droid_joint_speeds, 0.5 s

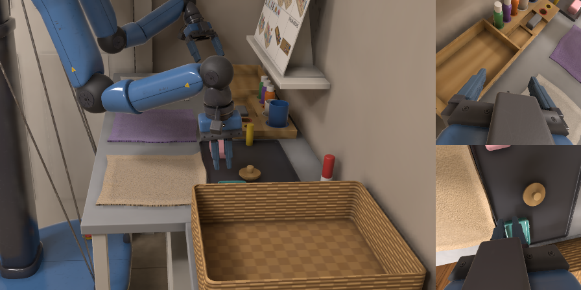R joints 25 15 99 3 -109 -115, 498 -395 65, 10 1 -99, 99 2 10, 18. L joints 33 14 101 45 -109 -73, 521 323 126, 36 -56 -74, -84 -54 0, 94. Torso joints 649. Base. Camera 361 -1495 624, 10 90 -42, 99 -9 4

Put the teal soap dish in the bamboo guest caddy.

[0.21, 0.18, -0.37, -0.09, 0.02, -0.24, 0.84, 0.00, 0.00, 0.00, 0.00, 0.00, 0.00, 0.00, 0.000, 0.000, 0.000, 0.000]
